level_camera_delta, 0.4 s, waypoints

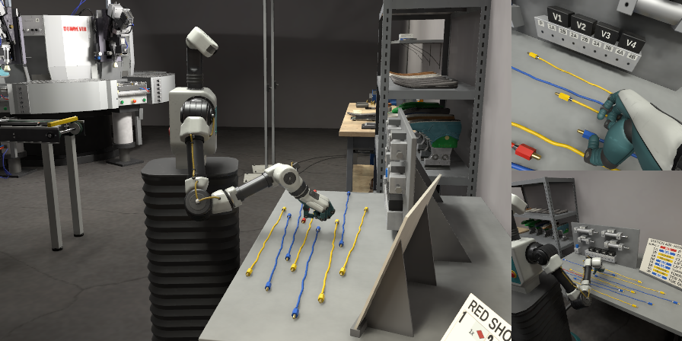R 217 605 1839, 7 93 37, 98 0 -20, 17, tips 17 24 106, 17 67 108, 6 43 74, -10 40 66, -21 39 60. Base. Camera 651, 0 22 97, 100 1 0

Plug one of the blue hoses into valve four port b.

R501513500500499500495t501503500i500499500m500500501r500500500l501500500 B500500500
